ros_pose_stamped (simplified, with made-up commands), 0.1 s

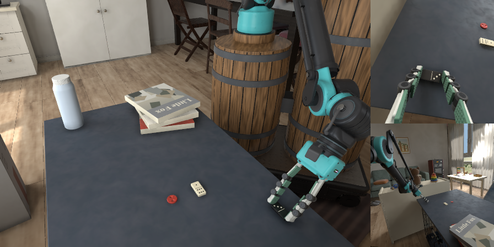R 17 838 44, 44 44 -79, 71 -71 0, 46. Camera 89 1315 545, 29 -80 -53, -94 -33 -3
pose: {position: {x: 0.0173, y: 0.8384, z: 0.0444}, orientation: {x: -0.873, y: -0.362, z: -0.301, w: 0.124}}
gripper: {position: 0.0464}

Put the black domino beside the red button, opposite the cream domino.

pose: {position: {x: 0.0187, y: 0.8398, z: 0.0609}, orientation: {x: -0.873, y: -0.362, z: -0.301, w: 0.125}}
gripper: {position: 0.0366}
